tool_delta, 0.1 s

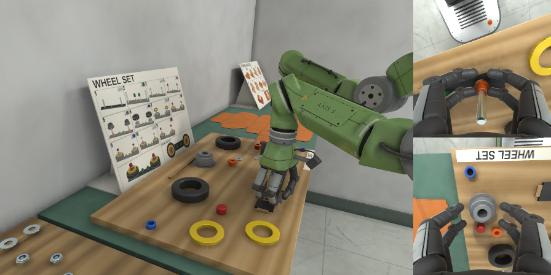R 287 315 965, 0 100 0, -40 0 -92, 64, tips 19 -40 147, 18 40 147, -18 40 147, -18 -40 147. L 178 355 589, 0 100 -1, -69 0 -72, 14, tips 18 15 131, 18 -15 130, -18 -16 130, -18 15 130. Base. Camera 387, 1 33 94, 100 -4 0

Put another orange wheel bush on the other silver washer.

R500500500500500500501t500500500i500500500m500500500r500500500 L500500502500500500500t500500500i500500500m500506498r500494498 B500500500
